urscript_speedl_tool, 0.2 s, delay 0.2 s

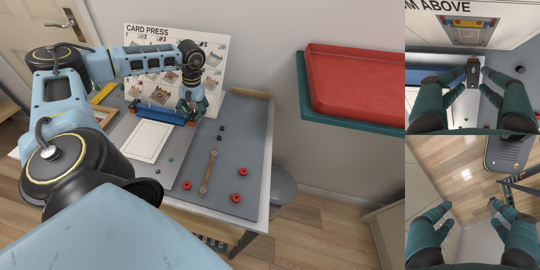R 429 382 -120, -1 100 0, -77 0 64, 70, tips 19 -43 131, 19 43 131, -19 43 131, -19 -43 131. L -37 466 496, -2 100 0, 97 2 -25, 26, tips 18 22 130, 19 -20 130, -19 -22 130, -19 20 130. Base. Head 47 50. Camera 534, 0 77 64, 100 0 0

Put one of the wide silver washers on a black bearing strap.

speedl(in_tool([0.000, 0.000, 0.000, 0.00, 0.00, 0.00]), a=5) # right
rq_move(95) # right
set_thumb([0.000, 0.000, 0.000]) # right
set_index([0.000, 0.000, 0.000]) # right
set_middle([0.000, 0.000, 0.000]) # right
set_ring([0.000, 0.000, 0.000]) # right
speedl(in_tool([-0.079, 0.082, -0.059, 0.00, 0.00, 0.00]), a=5) # left
rq_move(122) # left
set_thumb([0.000, 0.000, 0.000]) # left
set_index([0.000, 0.000, 0.000]) # left
set_middle([0.000, 0.000, 0.000]) # left
set_ring([0.000, 0.000, 0.000]) # left
set_base([0.000, 0.000, 0.00])
set_head([0.00, 0.00])
